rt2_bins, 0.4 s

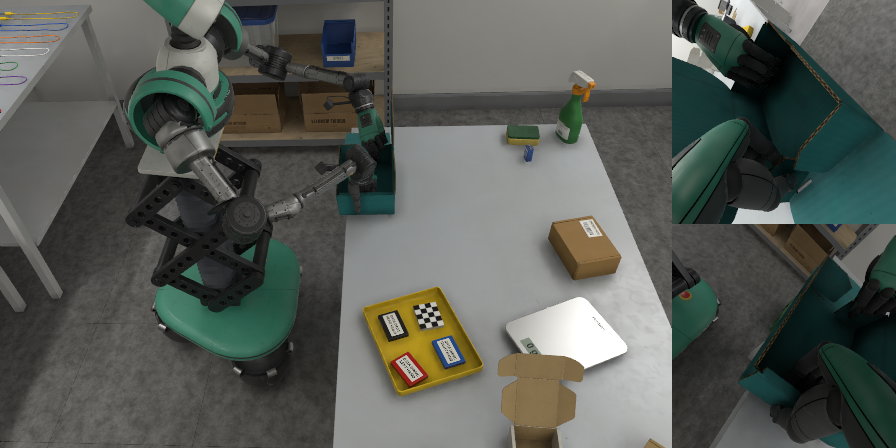R 467 -131 776, 1 -21 -98, -4 98 -21, 4, tips 15 37 123, 18 55 123, 4 56 123, -12 55 119, -28 71 109. L 520 89 788, 35 1 -94, -3 100 0, 0, tips 17 -44 123, 16 -55 126, 6 -45 62, -10 -43 56, -22 -42 51. Base. Camera 535 -1371 1917, -8 71 -70, 100 5 -6

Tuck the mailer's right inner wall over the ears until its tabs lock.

0 128 128 127 125 128 128 254 128 129 127 128 129 128 128 128 128 127 129 129 128 126 128 128 128 128 128 128 128 255 128 128 128 128 128 128 128 128 128 128 128 128 128 128 128 128 128 128
